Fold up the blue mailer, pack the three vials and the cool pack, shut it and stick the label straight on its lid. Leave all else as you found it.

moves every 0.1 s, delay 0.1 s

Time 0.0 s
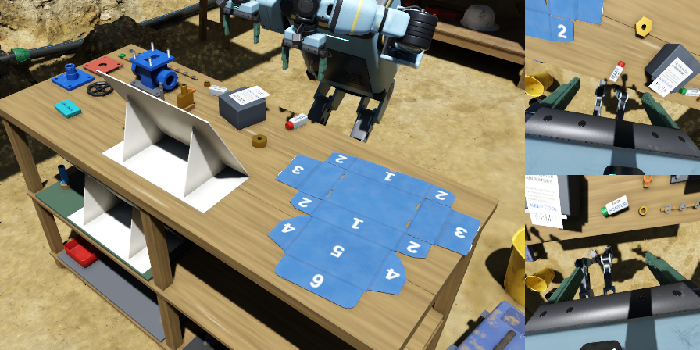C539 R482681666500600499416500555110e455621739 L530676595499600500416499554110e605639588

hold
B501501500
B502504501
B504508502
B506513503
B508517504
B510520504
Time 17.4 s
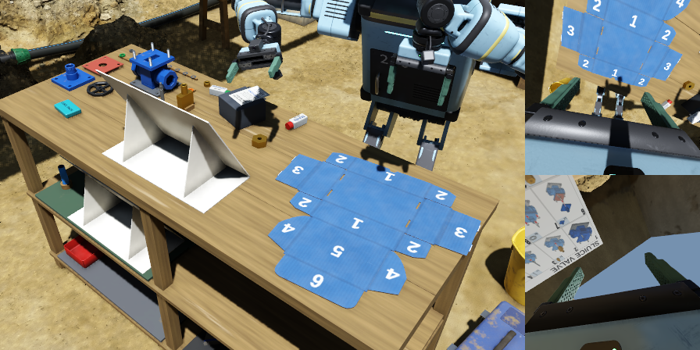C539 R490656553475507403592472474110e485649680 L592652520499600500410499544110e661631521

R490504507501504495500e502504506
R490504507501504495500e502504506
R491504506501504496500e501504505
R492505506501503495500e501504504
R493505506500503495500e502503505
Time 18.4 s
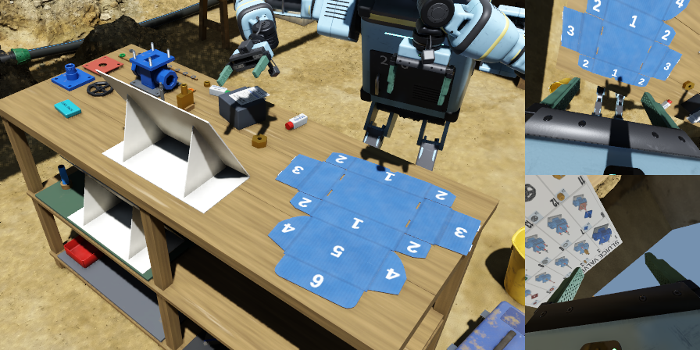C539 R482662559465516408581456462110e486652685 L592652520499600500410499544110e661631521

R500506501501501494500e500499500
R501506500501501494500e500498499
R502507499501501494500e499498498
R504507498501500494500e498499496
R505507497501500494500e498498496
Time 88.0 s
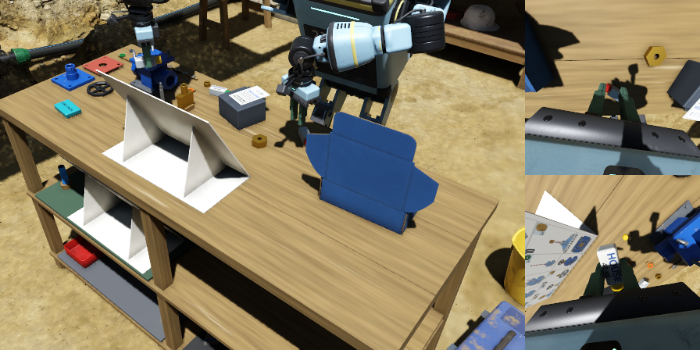C539 R411679613500600499472501596027e441627684 L525700566498600503439496579024e601628559

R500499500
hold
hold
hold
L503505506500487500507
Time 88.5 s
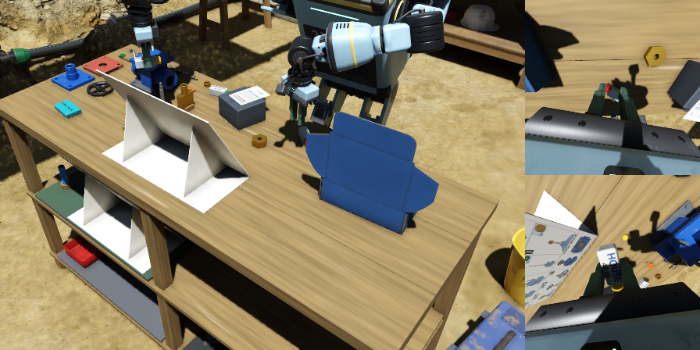C539 R411679613501600499472501596027e441627684 L525700567498600503439497579024e601628559

L506509511499474499515
L508511513499469499500
L508510513499468499508e501493502
L508511513500468499500e499492503
L507511513500469500507
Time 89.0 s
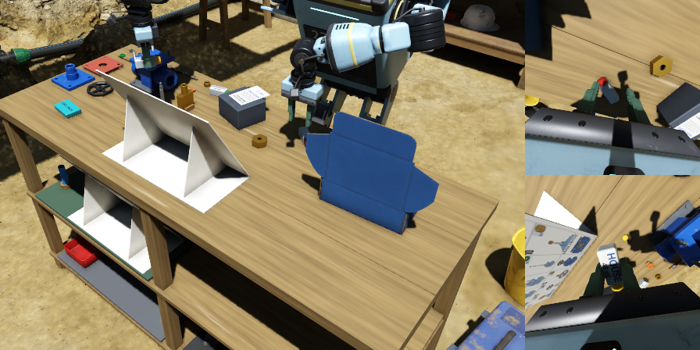C539 R411679613501600499472501596027e440627684 L528705572499600501411498546047e601627560

L507510513499469500500
L508510513499469499508
L507511513500469499500e495494504
L507511512500470499500
L505506508500481499500
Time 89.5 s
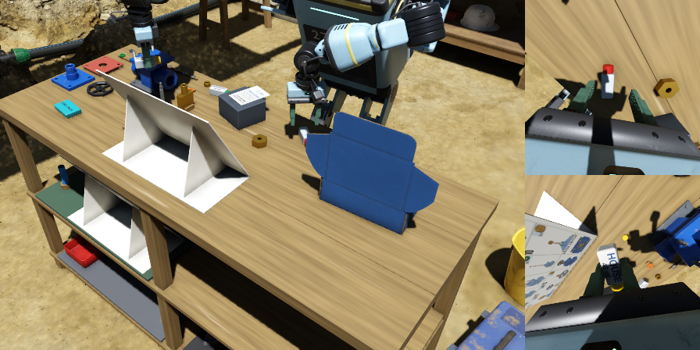C539 R411679613501600499472501596027e440627684 L532711579499600500401499489062e600624561

hold
hold
hold
L500515501500505500493
L501530501500508500488
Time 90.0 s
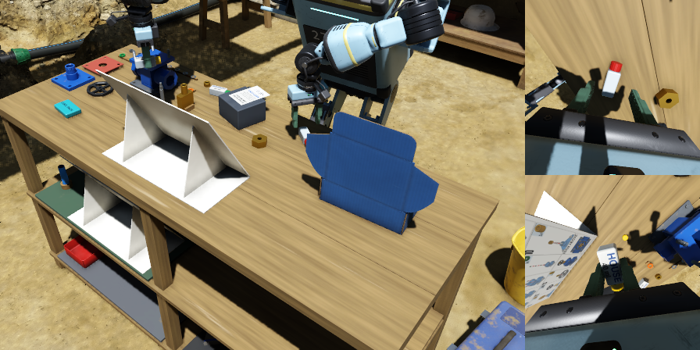C539 R411679613501600499472501596027e440627684 L533712581500600500404500472062e599623562

L501533500500506500500
L501526500
L500515500
L500505500
hold
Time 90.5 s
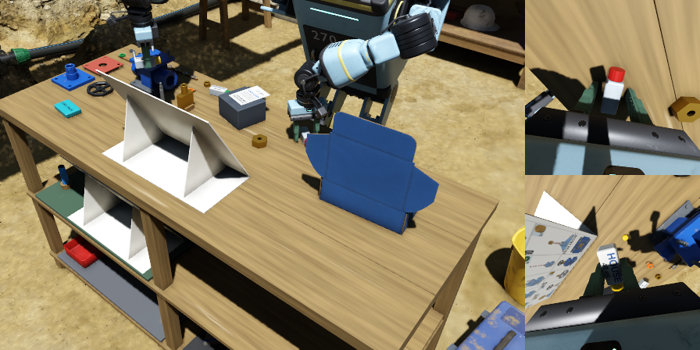C539 R411679613501600499472501596027e440627684 L533726582500600500402501480050e595631560

L500500500500500500474
hold
hold
hold
hold
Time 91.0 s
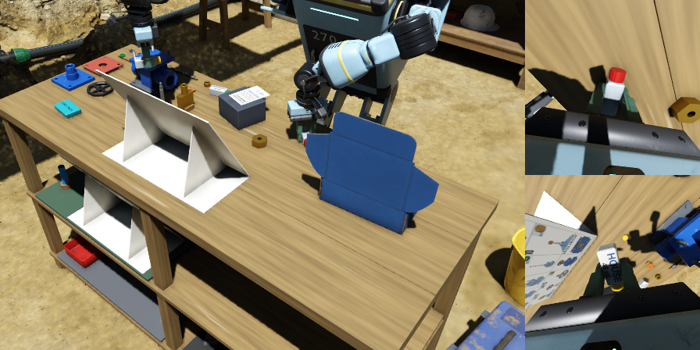C539 R411679613501600499472501596027e440627684 L533726581500600500402500480028e595632560

hold
R524505486500497500500 L500473500500503500500e507482503
R548510473499494500500 L500448499500506501500e514470505
R558511468499492500500 L499444494500509501500e518472504
R557511469499492499500 L497456488501513500500
R556512468499493499500e509499477 L493471480501521500500
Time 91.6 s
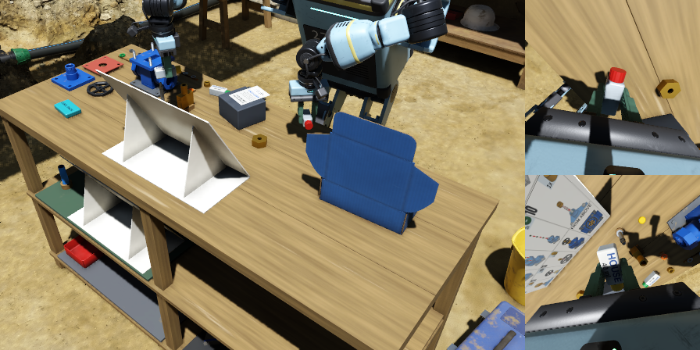C539 R430683602501600498463502593027e442626680 L533707580499600500400499491028e601622562

R556513468499493499500e512498472 L491486473501529501500
R556511468499492499500e514500470 L491495469501532501500
R556511469499492499500e517500467 L491498466501533502500
R556512469499493500500 L490498466500533502500
R556511469499493500500 L489497466500533502500
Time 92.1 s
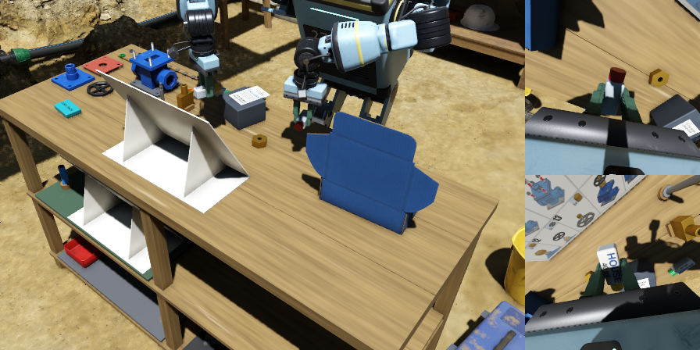C539 R461689585502600497450503587027e449626664 L529700564498600503411497545028e604626559

R556512469499493499500e525506465 L489498466501533501500
R551510470498493499500e526505467 L490498468501531501500e492510498
R532506482e517503480 L495499481500519501500
R511501494 L498498494
R499501501500500500500
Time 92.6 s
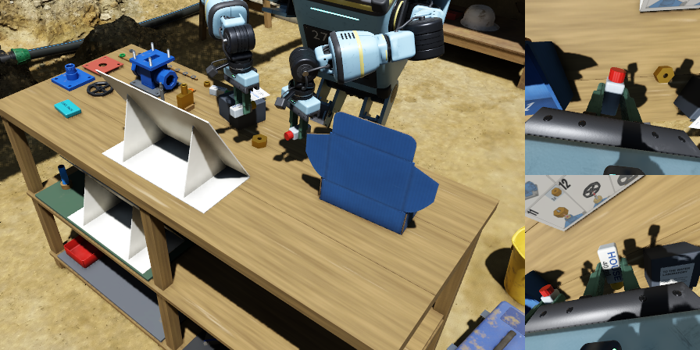C539 R486694572503600496442505581027e462628647 L525699549497600505441494581028e601632558

R498500501
hold
hold
B500502503
B502507513
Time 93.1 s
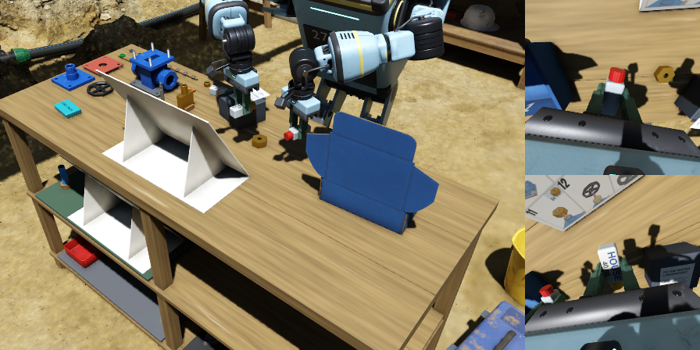C539 R485694572503600496442505581027e462628647 L525700549497600504441495581028e601632558

B504515527
B505522541
B505528551
B506531557
B506532558
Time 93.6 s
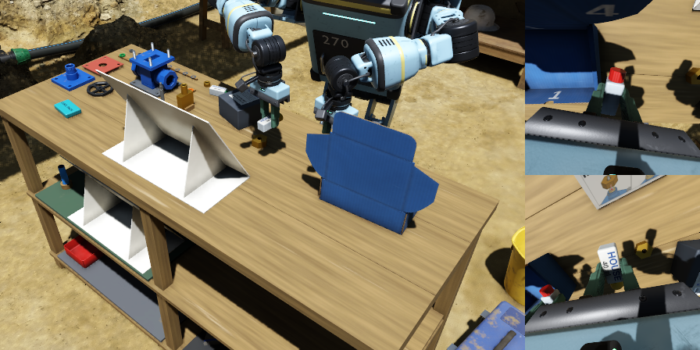C539 R510694553504600496431505572027e474628628 L552700535497600504430495572028e622632555

L500500500500501500500 B506531556
B506528551
B505523543
L498499501 B503516531
B501509516
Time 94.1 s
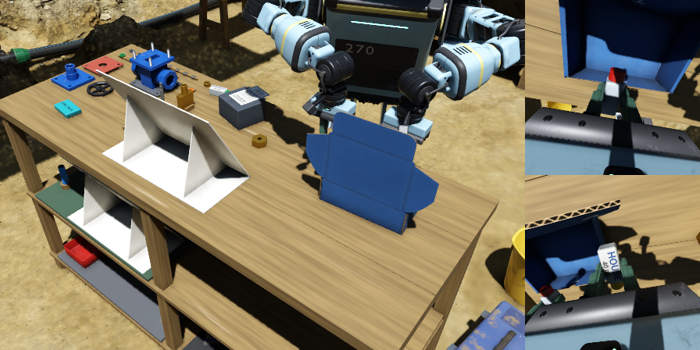C539 R548694531504600497418505558027e500628597 L593700522495600503419494558028e659632556

hold
hold
hold
hold
hold
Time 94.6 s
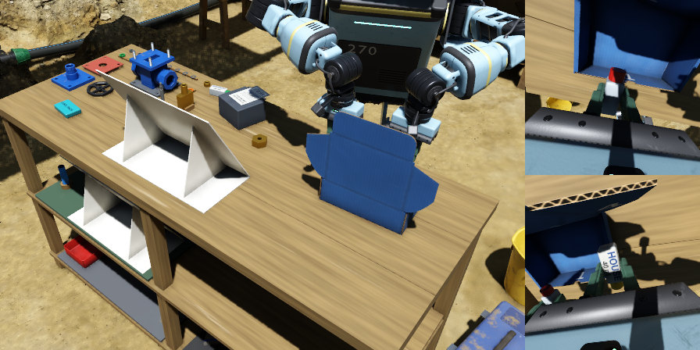C539 R550694531504600497418505556027e503628593 L595700522496600503418495557028e664632557

hold
hold
hold
R513513489 L493506479
R525527479 L486513459
R525537479500499500500 L485522456
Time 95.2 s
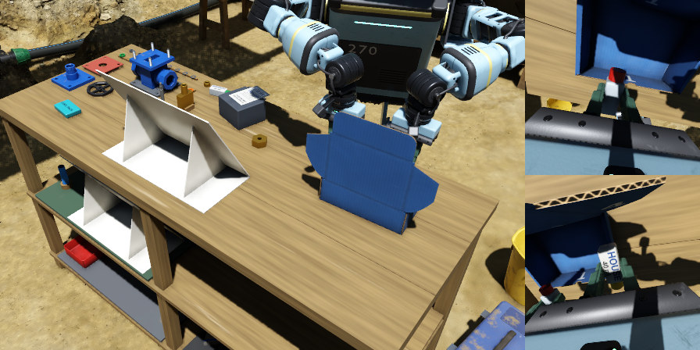C539 R553696529504600497418505556027e506630592 L594700519496600503418495556028e662634556

R518539484 L487528464499499500500
R509543493e515524492 L492538481e475526501
R503544499e508522495 L497546494499500500500e487525501
R501535501 L500540499
R501523500500500500512 L500527500500500500512
